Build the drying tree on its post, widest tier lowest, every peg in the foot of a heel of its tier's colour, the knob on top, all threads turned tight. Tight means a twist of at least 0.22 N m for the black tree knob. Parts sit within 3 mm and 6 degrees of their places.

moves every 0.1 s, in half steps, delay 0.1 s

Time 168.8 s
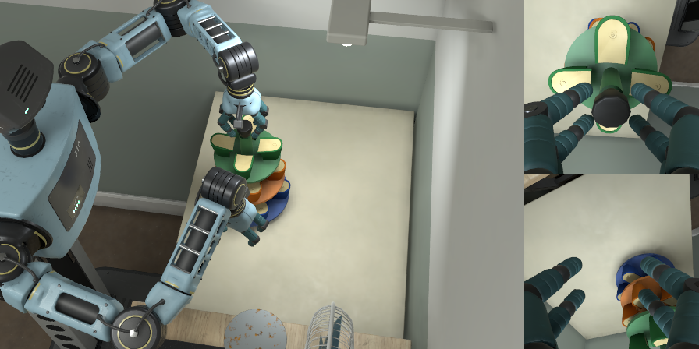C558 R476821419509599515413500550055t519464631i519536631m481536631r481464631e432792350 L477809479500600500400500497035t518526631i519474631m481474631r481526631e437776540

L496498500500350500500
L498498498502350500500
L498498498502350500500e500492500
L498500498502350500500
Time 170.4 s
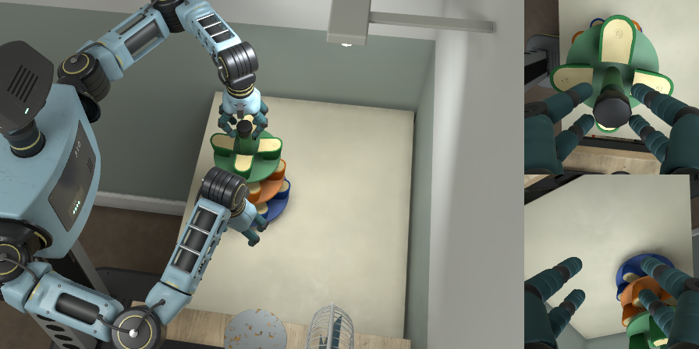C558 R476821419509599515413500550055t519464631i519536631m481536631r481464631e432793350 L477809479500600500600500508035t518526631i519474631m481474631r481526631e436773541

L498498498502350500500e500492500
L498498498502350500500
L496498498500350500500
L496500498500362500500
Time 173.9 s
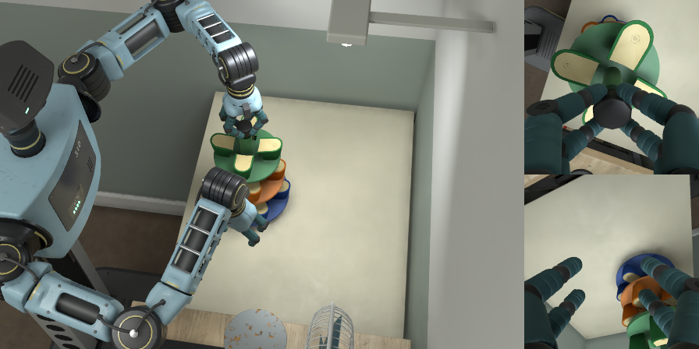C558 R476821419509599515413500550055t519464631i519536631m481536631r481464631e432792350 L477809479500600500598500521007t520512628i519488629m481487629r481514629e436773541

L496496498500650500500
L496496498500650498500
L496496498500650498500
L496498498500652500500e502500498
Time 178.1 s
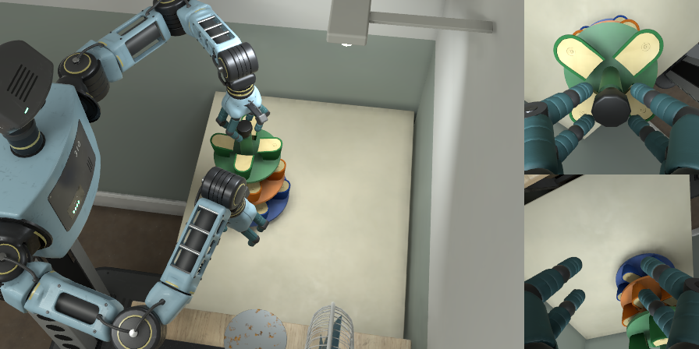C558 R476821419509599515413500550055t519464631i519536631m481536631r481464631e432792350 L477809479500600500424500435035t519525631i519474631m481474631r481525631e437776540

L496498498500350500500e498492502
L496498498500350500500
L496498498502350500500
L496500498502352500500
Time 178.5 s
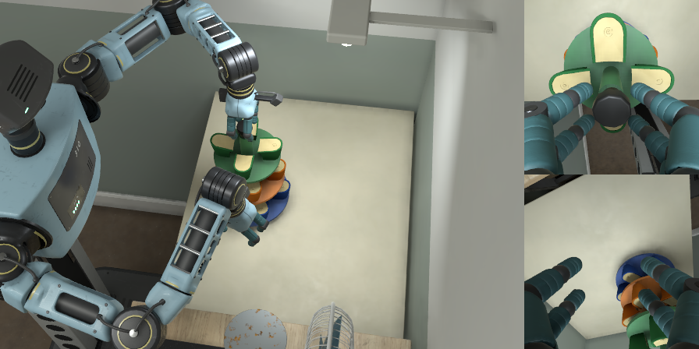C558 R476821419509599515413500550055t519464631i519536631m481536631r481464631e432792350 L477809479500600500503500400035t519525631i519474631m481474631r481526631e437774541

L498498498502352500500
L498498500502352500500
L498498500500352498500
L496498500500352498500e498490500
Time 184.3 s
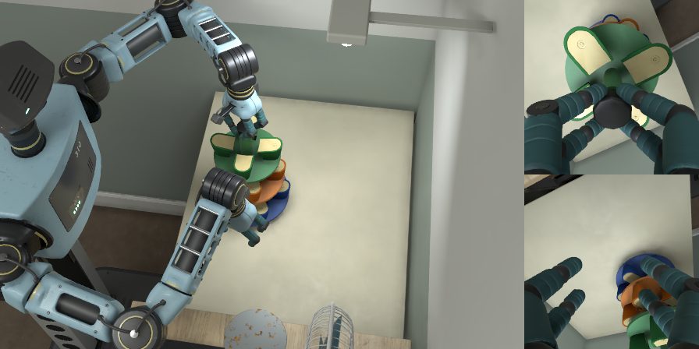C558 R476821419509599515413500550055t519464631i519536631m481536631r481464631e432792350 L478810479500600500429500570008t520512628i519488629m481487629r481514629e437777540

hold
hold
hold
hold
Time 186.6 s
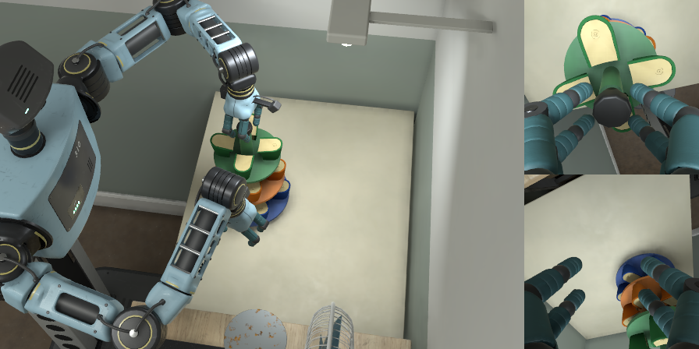C558 R476821419509599515413500550055t519464631i519536631m481536631r481464631e432793350 L477810479500600500480500402035t518525631i519474631m481474631r481526630e437775541

L498498498500354500500
L498498498500352500500
L498498498500352500500e500494500
L496498498502354500500
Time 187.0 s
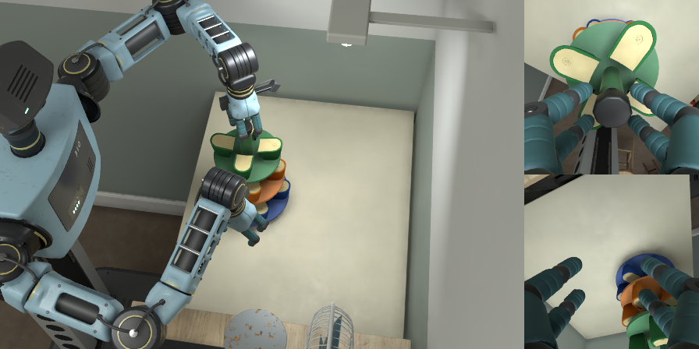C558 R476821419509599515413500550055t519464631i519536631m481536631r481464631e432792350 L477810479500600500555500416035t518525631i519474631m481474631r481526630e437775541

L496498500502354500500
L496500500502354500500
L498500498500354500500
L498500498500354500500e500490498
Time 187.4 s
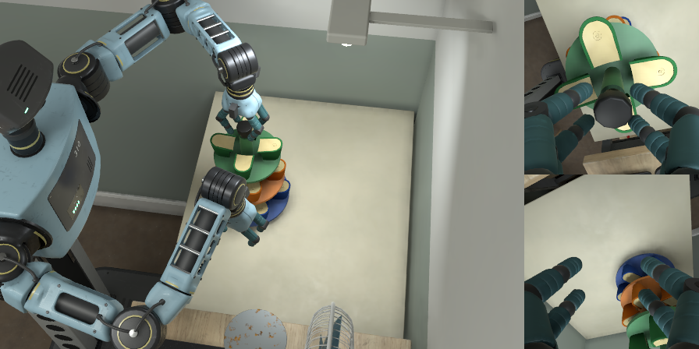C558 R476821419509599515413500550055t519464631i519536631m481536631r481464631e432792350 L477810479500600500598500479035t518525631i519474631m481474631r481526630e436774541

L498498498500354500500
L496498500500352500500
L496498498500352500500
L496498498500354500500
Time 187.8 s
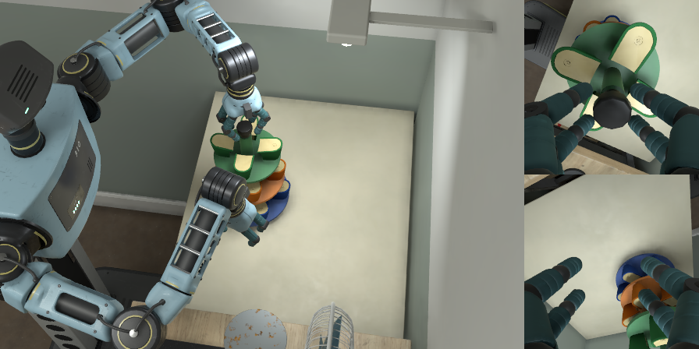C558 R476821419509599515413500550055t519464631i519536631m481536631r481464631e432792350 L477810479500600500584500554035t518525631i519474631m481474631r481526630e436773541

L498498498502358500500
L498498500502372500500
L498498500502394500500
L498498498500430500500
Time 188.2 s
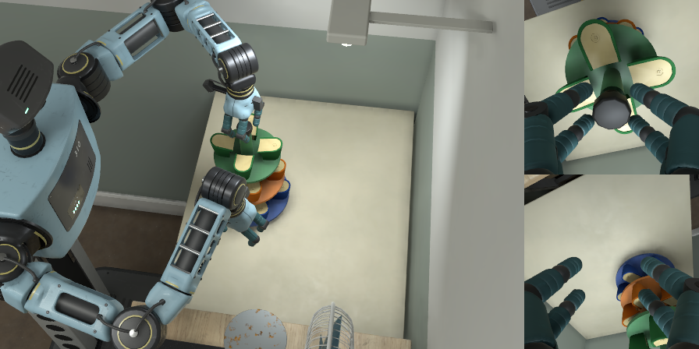C558 R476821419509599515413500550055t519464631i519536631m481536631r481464631e432792350 L477810479500600500535500594035t518525631i519474631m481474631r481526630e436772541

hold
hold
hold
hold
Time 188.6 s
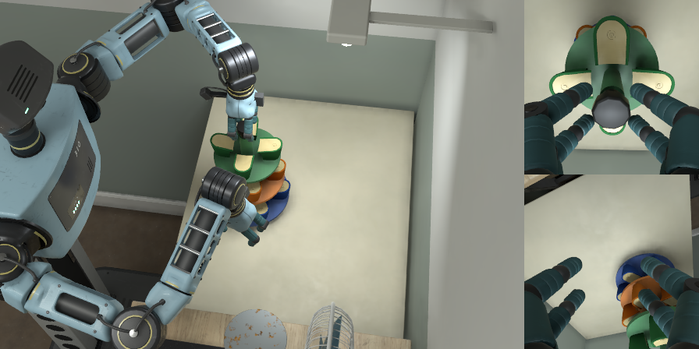C558 R476821419509599515413500550055t519464631i519536631m481536631r481464631e432792350 L477809479500600500513500599035t518525631i519474631m481474631r481526630e436772541

hold
Lt500495500i500506500m500506500r500495501
Lt500496500i500504499m500504500r500497500
Lt500492498i500514496m500513497r500488497
Lt500497500i500505500m500504500r500496500
Lt500497501m500504501r500496501
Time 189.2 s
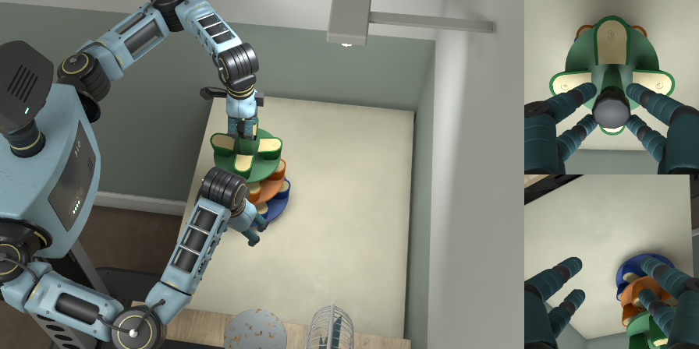C558 R476821419509599515413500550055t519464631i519536631m481536631r481464631e432792350 L477809479500600500513500599025t518520630i519479630m481479631r481521630e436772541

L496500500500506500500t500498501i500497501m500497501r500503501
L496500500500526500500t500496501i500497501
L496500500500552500500t500492497i500513495m500514495r500487495
L498498498500586498500t500483491i500529486m500530485r500471486e500498500
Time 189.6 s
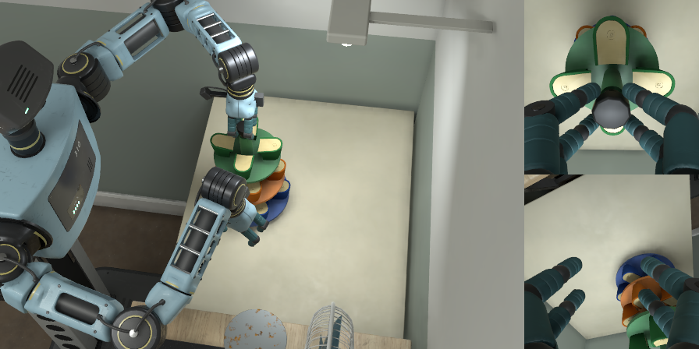C558 R476821419509599515413500550055t519464631i519536631m481536631r481464631e432792350 L477810479500600500516500599020t518517631i519481631m481480631r481520631e436772541

L498498498500614498500t500481489i500532482m500534482r500467483
L498498498500632500500t500486493i500525487m500528486r500473487
L498496498500642500500t499487494i500525486m500530484r500469484
L498496498500646500500t499486493i500528483m500533480r500466481
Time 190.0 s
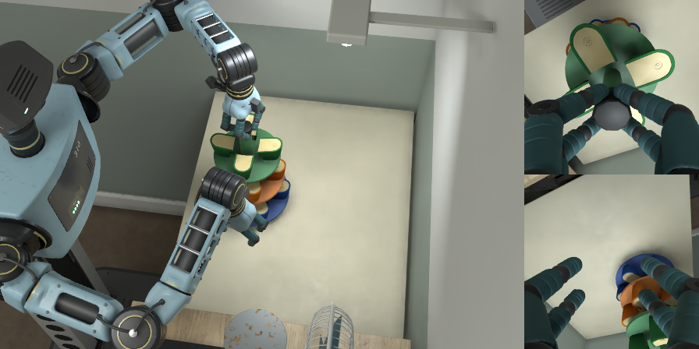C558 R476821419509599515413500550055t519464631i519536631m481536631r481464631e432793350 L477810479500600500563500577004t520509627i519490628m481484630r481517630e436773541

L498496498500646500500t499484492i500530480m500536478r500464478
L498496496500646500500t499485492i500529481m500535479r500465479e504502496
L498496496500646500500t499487493i500527483m500533480r500466480
L496496496500646500500t499489494i500525484m500531482r500468482
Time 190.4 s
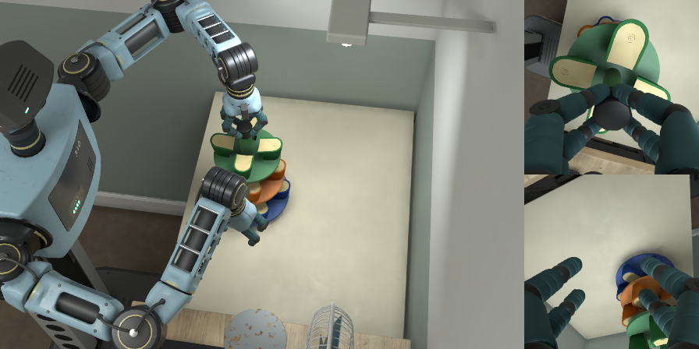C558 R476821419509599514413500550055t519464631i519536631m481536631r481464631e432793350 L477810479500600500599500511001t520508627i519491628m481485630r481517630e436774541

L496496496500646500500i500524485m500530483r500469483
L496496496500648500500t499490495i500523486m500529484r500470484
L494496496500648500500i500522487r500470485e502500498
L494498496500648498500t499491495m500528485r500471485
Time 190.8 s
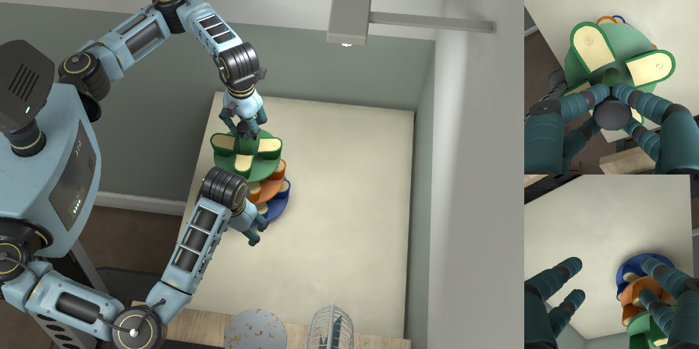C558 R477821419509599514413500550055t519464631i519536631m481536631r481464631e432792350 L478810479500600500572500431001t520508627i519490628m481485630r481517630e436775541

L492498496500646498500
L492498496500646498500t499491496i500521488
L492498496500646500500
L492498498502648500500t499490495i500522487
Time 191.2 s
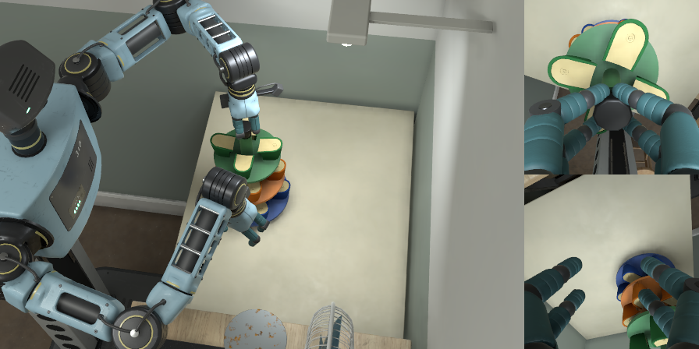C558 R477821419508599515413500550055t519464631i519536631m481536631r481464631e432792350 L478810479500600500512500401002t520508627i519490628m481485630r481517630e436775541

L492498498500648500500
L492498498500648500500e502500498
L492498500500646500500t499491496i500521488
L492498500500646500500
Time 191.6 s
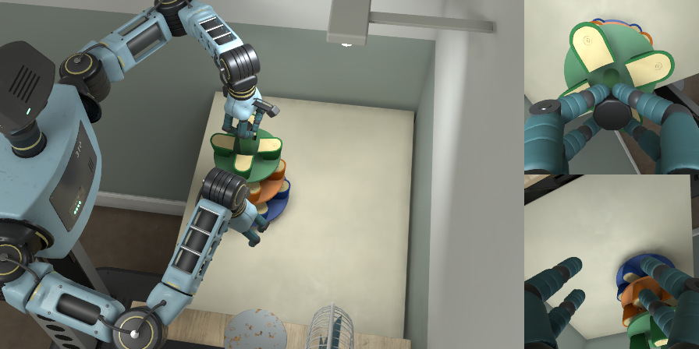C558 R477821419508599515413500550055t519464631i519536631m481536631r481464631e432792350 L478810479500600500439500421002t520508627i519490628m481485630r481517630e437776540

L492498502500646500500
L492498502500646500500m500527486r500472486
L492498502500646500500
L494498504500646500500
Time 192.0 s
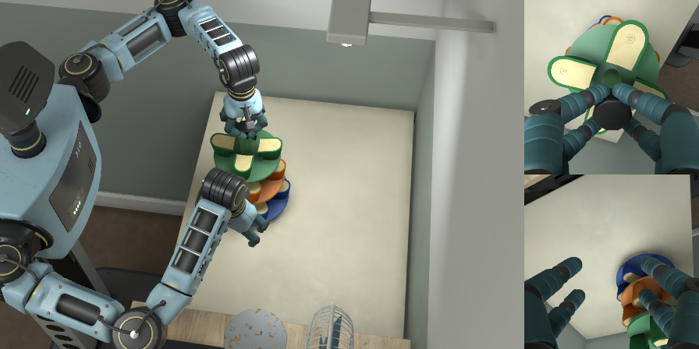C558 R476821419509599515413500550055t519464631i519536631m481536631r481464631e432792350 L478810478500600500401500487002t520508627i519490628m481485630r481517630e437776540

L494498504500644500500
L496498504498628500500t498492496i500520489m500526487r500473487e500502500
L496498504500606500500
L496498504500570500500
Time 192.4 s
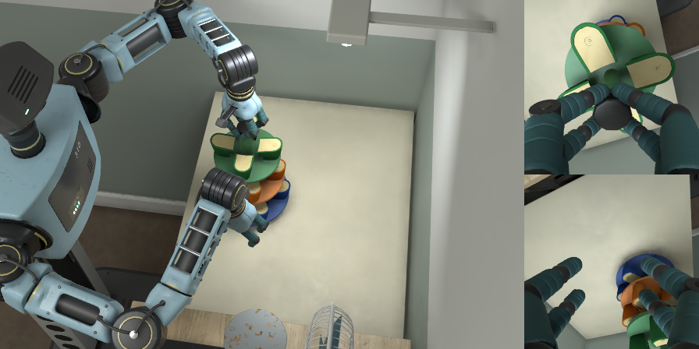C558 R476821419509599515413500550055t519464631i519536631m481536631r481464631e432792350 L477810478500600500419500559002t520508627i519490628m481484630r481517630e437777540

hold
hold
Lt499493496i500519489m500526487r500474487
hold
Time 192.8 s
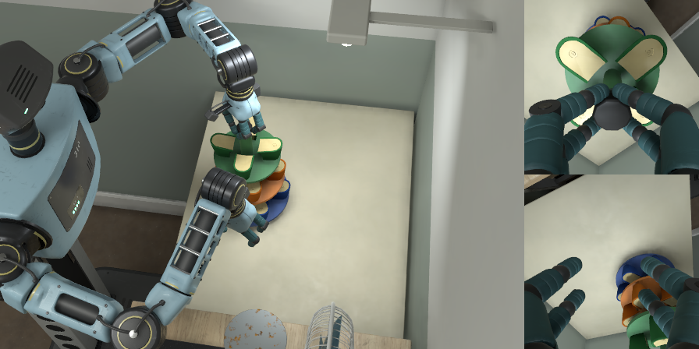C558 R476821419509599515413500550055t519464631i519536631m481536631r481464631e432792350 L477810478501600500440500580002t520508627i519490629m481484630r481517630e437777540

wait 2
Lt499498499i500512494m500518492r500481492
Lt499509502i500497500m500503498r500496498
L498498504500494502500t499516504i500486503m500492501r500507501
L498498504500474502500t499517504i500484502m500490501r500509501
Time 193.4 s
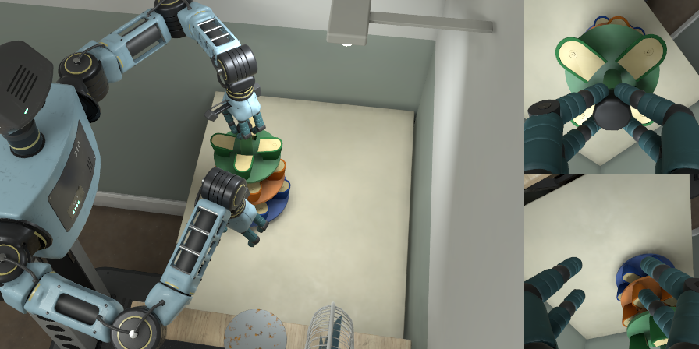C558 R476821419509599515413500550055t519464631i519536631m481536631r481464631e432792350 L477810478500600500441500581007t519512628i519488629m481483630r481518630e437777540

L498498502500446500500t499514503i500484502m500490501r500509501
L498500500500410500500t500505501i500488501r500505501
L498498498500382500500t500501500i500497500m500498500
L498498498500362500500t500498500i500501500e498492502
